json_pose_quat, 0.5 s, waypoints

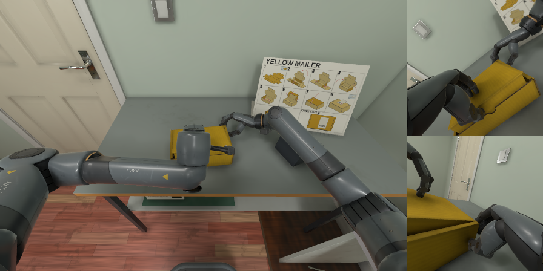R 632 -98 44, -4 58 -81, 69 61 40, 21, tips 17 32 121, 26 70 124, 6 69 123, -15 71 121. L 494 20 107, 18 3 -98, -98 -9 -18, 36, tips 18 -21 123, 26 -73 124, 6 -74 124, -15 -74 121. Base. Head 0 47. Camera 130 0 555, 68 0 -73, 0 -100 0
{"right": {"position": [0.632, -0.098, 0.044], "rotation": [0.133, -0.347, -0.887, -0.276], "gripper": 0.021, "thumb": [0.017, 0.032, 0.121], "index": [0.026, 0.070, 0.124], "middle": [0.006, 0.069, 0.123], "ring": [-0.015, 0.071, 0.121]}, "left": {"position": [0.494, 0.020, 0.107], "rotation": [0.072, -0.736, 0.671, -0.055], "gripper": 0.036, "thumb": [0.018, -0.021, 0.123], "index": [0.026, -0.073, 0.124], "middle": [0.006, -0.074, 0.124], "ring": [-0.015, -0.074, 0.121]}, "base": [0.000, 0.000, 0.000], "head": [0.000, 0.820]}

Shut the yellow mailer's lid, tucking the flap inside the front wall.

{"right": {"position": [0.648, -0.131, 0.080], "rotation": [0.134, -0.343, -0.888, -0.276], "gripper": 0.015, "thumb": [0.017, 0.025, 0.124], "index": [0.026, 0.069, 0.125], "middle": [0.006, 0.068, 0.125], "ring": [-0.014, 0.069, 0.121]}, "left": {"position": [0.490, 0.020, 0.084], "rotation": [0.027, -0.738, 0.674, -0.017], "gripper": 0.037, "thumb": [0.017, -0.020, 0.124], "index": [0.026, -0.074, 0.125]}}
